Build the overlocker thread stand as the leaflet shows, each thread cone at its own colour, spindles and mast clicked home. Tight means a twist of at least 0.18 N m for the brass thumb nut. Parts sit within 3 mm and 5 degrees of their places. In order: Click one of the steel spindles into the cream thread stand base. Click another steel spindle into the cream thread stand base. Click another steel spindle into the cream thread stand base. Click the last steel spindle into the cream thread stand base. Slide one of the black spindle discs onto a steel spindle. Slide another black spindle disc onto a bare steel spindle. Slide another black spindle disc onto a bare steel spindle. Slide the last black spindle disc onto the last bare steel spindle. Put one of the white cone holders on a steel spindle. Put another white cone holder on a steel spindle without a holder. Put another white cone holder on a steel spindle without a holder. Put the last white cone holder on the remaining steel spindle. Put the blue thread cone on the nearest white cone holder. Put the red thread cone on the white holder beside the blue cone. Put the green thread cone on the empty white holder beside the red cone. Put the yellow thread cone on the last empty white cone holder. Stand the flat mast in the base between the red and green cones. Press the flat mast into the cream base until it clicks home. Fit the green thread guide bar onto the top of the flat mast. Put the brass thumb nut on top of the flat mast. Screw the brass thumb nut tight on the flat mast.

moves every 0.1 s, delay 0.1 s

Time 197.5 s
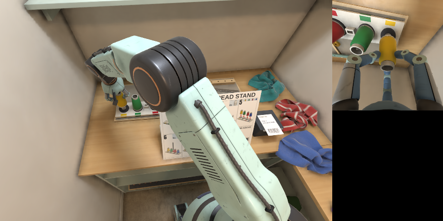C554 R441643376494595530404487524036t500474646i523513646m477512646e499546302

R500516500
R500509500
R500504500
R500502500
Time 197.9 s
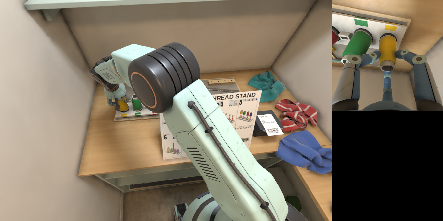C554 R441649376494595530404486524036t500474646i523512646m477512646e498548303

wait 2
R500500500t500506498i495496498m506496498
R500499500t500502499i498499499m502499499
Rt500499500i501501500m499501500
R500497500t500497500i503501500m497502500
R500490500t500495500i504502500m496502500
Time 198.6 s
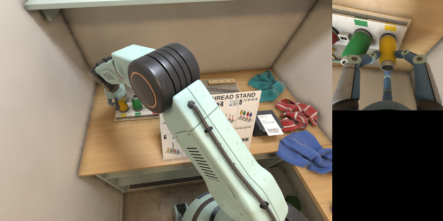C554 R441649376494595530404486524039t500473647i524513646m476513646e498548303

R500482500t500494500i505503500m495503500
R500476500
R500473500
R500476500m499501500
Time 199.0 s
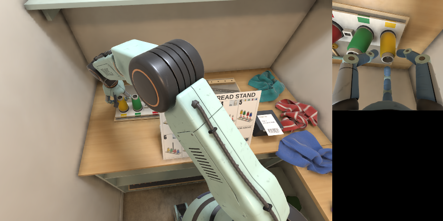C554 R441640376494595530404486524050t500467647i529516646m471516646e500544300

R500484500i500501500
R500492500m500501500
hold
hold
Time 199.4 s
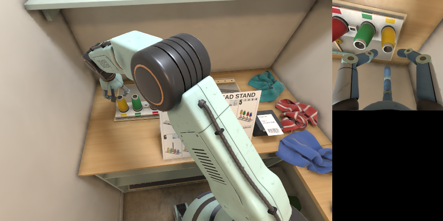C554 R441634376494595530404486524051t500466647i529517646m471517646e501543300

hold
Rt500493502i506503502m494504502
Rt500477504i520511504m480511504
Rt500465502i533519502m467519502
Rt500461498i535520498m465520498
Ri524514496m475514496
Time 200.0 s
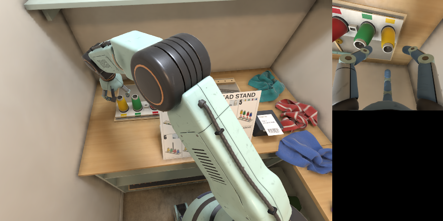C554 R441634376494595530404486524106t500439650i553530651m447530651e501543300

Rt500485497
hold
Rt500498499
hold
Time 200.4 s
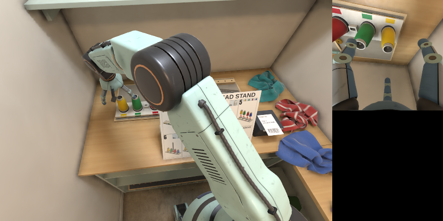C554 R441634376494595530404486524142t500417647i570540647m429541647e501543300

R501500500t500506500i495497500m505497500
R507500502500502500500t500513500i490494500m510494500
R514500505500503501500t500512500i490494500m510494500
R524500508499505501500t500510500i491495500m509495500
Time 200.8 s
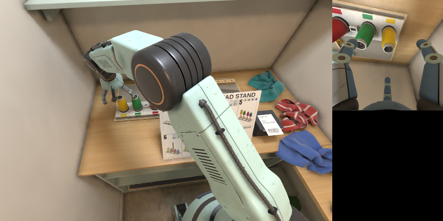C554 R443634377495595530404486526130t500427647i563536647m436536647e503541300

R532500511498507501500t500506500i491495500m509495500
R539499513498509501500t500505500i491495500m510495500
R542500514498510501500t500505500i491495500m509495500
R545500515498512501500t500506500i491495500m510495500
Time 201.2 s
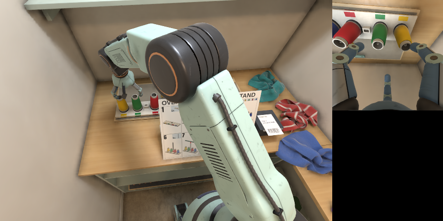C554 R458634381496596529408485537108t500436647i552530647m448530647e510538302

R545500514497512501500t500508500i491495500m510494500
R545499514497513501500t500508500i490495500m510494500
R544499515497513501500t500508500i490494497m510494497
R545500515497514501500t500508500i490494493m510494492
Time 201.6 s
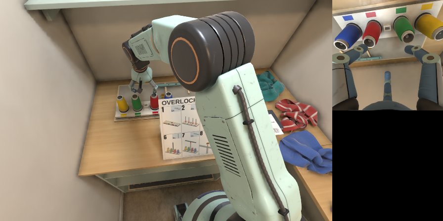C554 R478634388499597525418485555085t500445647i542524647m459524647e519536305

R544500515497514501500t500508500i490494489m510494489
R545500515497514501500t500510498i490494489m510494489
R545500514497515501500t500512492i490495492m509495493
R544500515497515501500t500512489i492495496m508496496
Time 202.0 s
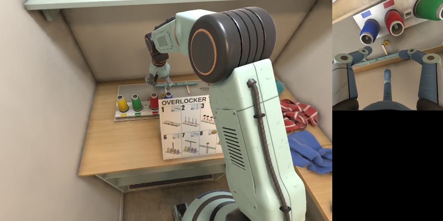C554 R498634394501598520431486571057t500456646i528516635m472516635e527536309

R545500515497515502500t500512488i498499498m502499498
R545500515497515502500t500510492i497498499m503498499
R545500515497515501500t500508496
R544503515497515501500t500503501i499499500m501499500
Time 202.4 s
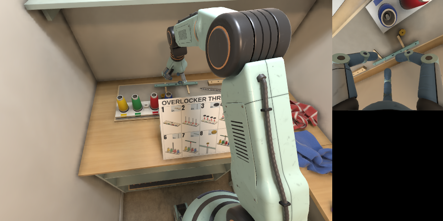C554 R518634400503599515450488586039t500471633i523513632m477513632e535539314

R544506515497515501500t500496503i496498498m504498498
R544511514497514502500t500495501i500500501m500500501
R543517514497514502500t500504498i500500501m500500501
R540523513497514501500t500506498
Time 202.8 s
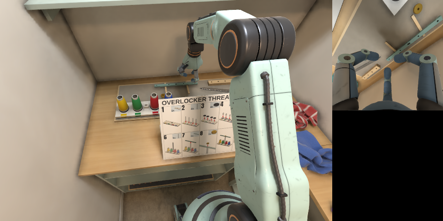C554 R538638406502600510471492595037t500469634i521512632m479512632e544546321

R537527512497514501500
R536528512498513501500
R536528512498512501500
R537528512498512501500
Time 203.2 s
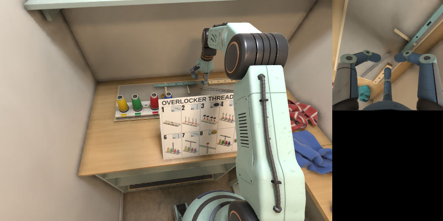C554 R554649411502600505491496599033t500475633i521512633m479512633e552558328

R535527511498511501500
R530524510499509501500
R525520508499507500500
R521516506499505500500
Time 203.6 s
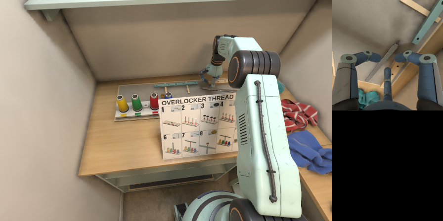C554 R569660416500600501507499600033t500475633i521512633m479512633e559573333

R514512505500503500500
R508507503500502500500
R504503501
hold
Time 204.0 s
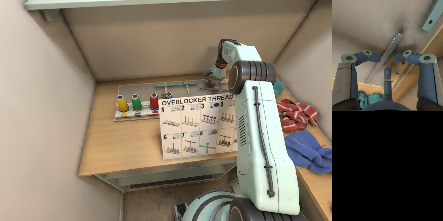C554 R574665417500600500511500599033t500475633i521512633m479512633e562579335

hold
hold
hold
hold
R500504501
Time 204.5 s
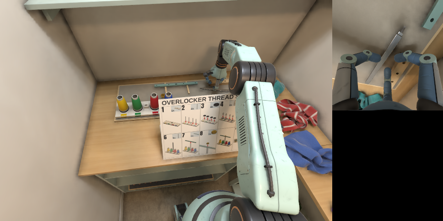C554 R575665417500600500511500599033t500475633i521512633m479512633e562578335

R501508502500501500500
R501513502
R501517502500501500500
R501516501
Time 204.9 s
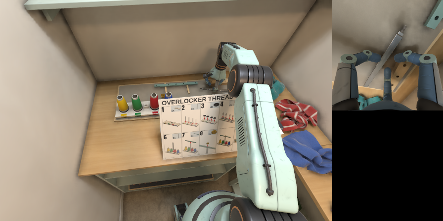C554 R575670418500600500513500599033t500475633i521512633m479512633e562583336

R501512500
R500507500
R500504500
R500502500
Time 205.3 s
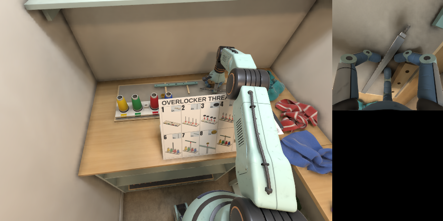C554 R575674418500600500513500599033t500475633i521512633m479512633e562586336

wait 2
R500502500t500504500i495497500m505498500
hold
R500503500t500504500m505498500
R500504499t500504500i495498500m504497500
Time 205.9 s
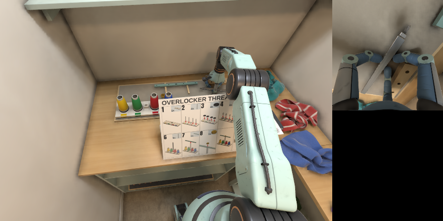C554 R575674419500600501513499599025t500479633i518510633m482510633e562586336

Ri495498500m504497500
Rt500501500i496497500m504497500
Rt500498500i496497500m499500500
Rt500502498i498498498m502498498
R500504500t500505497i494496496m506496496
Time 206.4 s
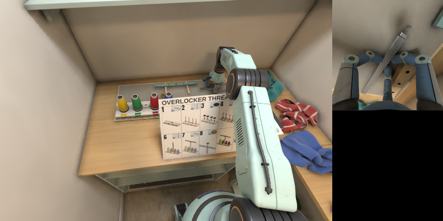C554 R575674418500600501513499599021t500479633i515509633m484509633e562586336

Rt500509495i491494493m510494493
hold
Rt500508497i493494496m507494496
R500501501i495494496m504494497
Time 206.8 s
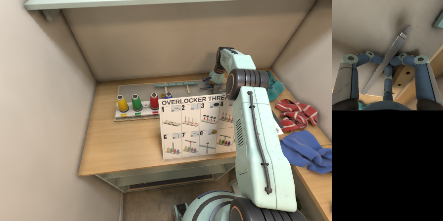C554 R575675418500600500513500599015t500480631i510508630m490508630e562586336

R500497501
R500492501
R498486500t500509496i496493496m503493497
R494484499500499500500
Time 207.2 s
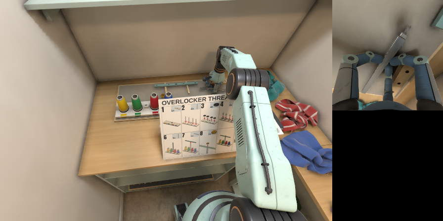C554 R575672418500600500513500599014t500480632i510508631m490508631e562584336

R484489497500496500500
R475497494499494500500
R470499493500494500500i497492496m502492496
R469500493500495500500
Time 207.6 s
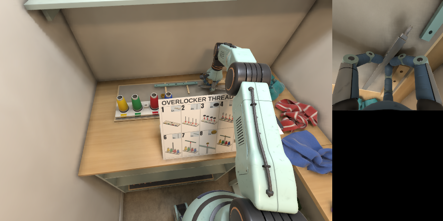C554 R567669416500600500506500600014t500480632i510508631m490508631e557577335

R470499493500495500500
R471499494500495500500
R476500495500496500500i498492496
R480501495499497500500
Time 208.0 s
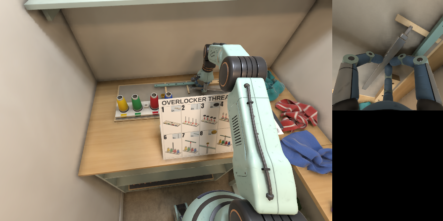C554 R554669414500600500499500600014t500480632i510508631m490508631e551572334

R487504496
R493507498t500509495i499492497m501492496
R498507500
R499505500
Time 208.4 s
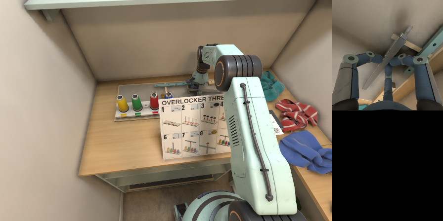C554 R549671413500600500497500600014t500480632i510508631m490508631e549573334

R500502500
Ri500491497m500491497
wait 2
Rt500505497i499497498m500497498
R500499500t500501500i500501500m500501500
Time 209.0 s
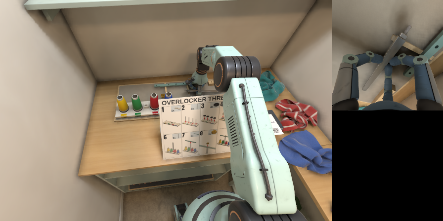C554 R549672413500600500497500600014t500480632i510508631m490508631e549573334

R500498500t500498500i502501500m498501500
R500497500t500495500i504502500m496502500
R500493500t500494500i509503501m491504501
R500489500t500497500m492503501
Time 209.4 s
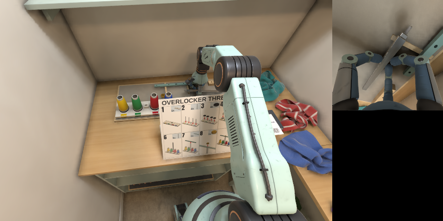C554 R549671413500600500497500600020t500477632i512510631m488509631e549572334

R500484500t500501500i506502501m494502501
R500482500m497500501
R500485500
R500490500500499500500i501500500m499500500
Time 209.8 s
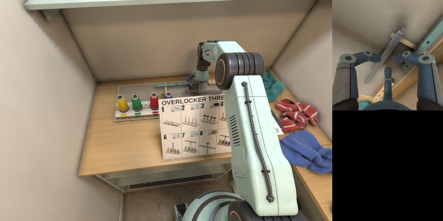C554 R549664413500600500497500600030t500476632i519512632m481512632e549568333

R500495500m499500500
R500498500
hold
hold
Ri501500501
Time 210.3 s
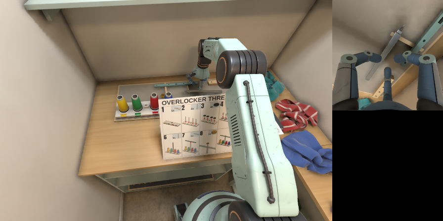C554 R549662413500600500496500600031t500477632i520512632m480512632e549568332

Rt500493506i506503506m494504506
Rt500476515i522512515m478513515
Rt500458515i536521515m464521515
Rt500454508i542524508m458524508
Rt500465500i532518500m468518500
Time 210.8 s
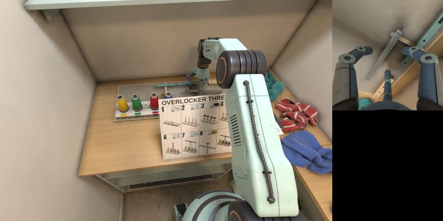C554 R549662413500600500496500600108t500437649i554531649m447531649e549568332

Rt500481497
Rt500492498
hold
hold
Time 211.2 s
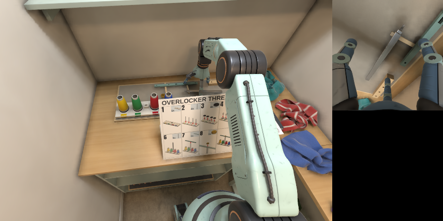C554 R549662413500600500496500600142t500418646i571540647m429541647e549568332

R500499500499498499500t500506501i495497500m505497500
R500498500498496498500t500514500i490494500m510494500
R500497500498493497500i490495500m510494500
R500497500497490496500t500509499i491495499m509495499
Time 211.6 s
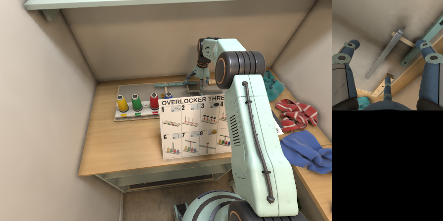C554 R549661413503600498490503599126t500430647i562535647m438536647e548569333

R501496500495488495500t500505500i491495500m509495500
R501496500494487495500t500505500i490495500m510494500
R500496500495487494500t500505500i490494500m510494500
R500496500495487494500t500506500i490494500m510494500
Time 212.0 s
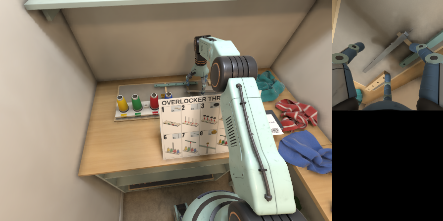C554 R549659412512599492472512595104t500437647i551530647m449529647e545574334

R500496500494486494500t500507500i490494500m510494500
R501497500494486494500t500508500i490494500m510494500
R501497500495486494500t500509500i490494500m510494500
R500496500495487494500t500509500i490494500m510494500
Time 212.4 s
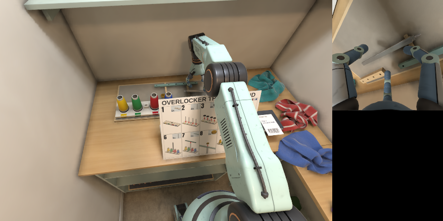C554 R550657412523596487454522586080t500446647i539523647m461522647e542580336

R500497500495487494500t500509500i489494500m511494500
R501497500495486494500t500511500i489494500m511494500
R501497499494486494500t500512500i489494500m511494500
R500497499494486494500t500512500i490494500m510494500
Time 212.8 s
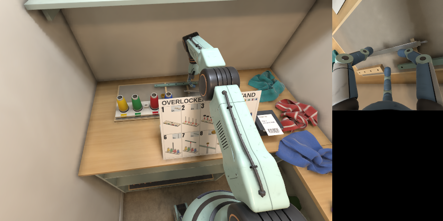C554 R551655412534593485440534572053t500459647i527516647m473515647e539586336

R501498500495487494500t500512500i495497500m505497500
R502498500495487494500t500512500i496498500m504498500
R502499499495487494500t500504500i497499499m502499499
R502501499495486494500t500503498i493496497m507496497
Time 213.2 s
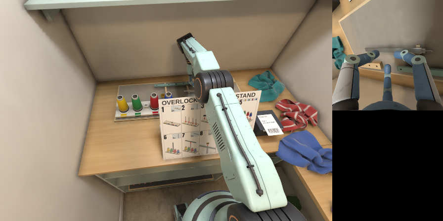C554 R552655412545588486431545556034t500472647i521512647m479512647e536587336

R502502499495486494500t500505500i499499500m501500500
R502503499494486494500t500506499i496497499m505497499
R501504499495487494500t500509497i491495496m509495496
R501505499495487494500t500501501i502501501m498501501
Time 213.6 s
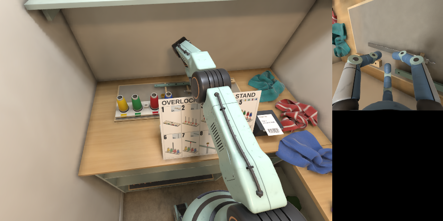C554 R553656412556582489425555537022t500478645i515509645m485509645e533585335

R502504499495486494500
R502504500495486494500t500497502
R501504499495487494500
R501505499495487494500
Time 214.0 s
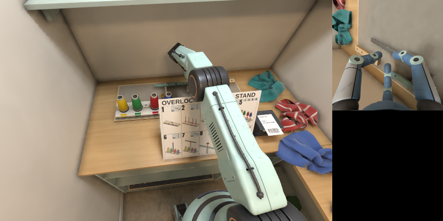C554 R554657412565576495425564516029t500477647i519511647m481511647e530582334

R501504499495488495500
R501504499496490495500
R501503499497493496500
R500503500498495498500
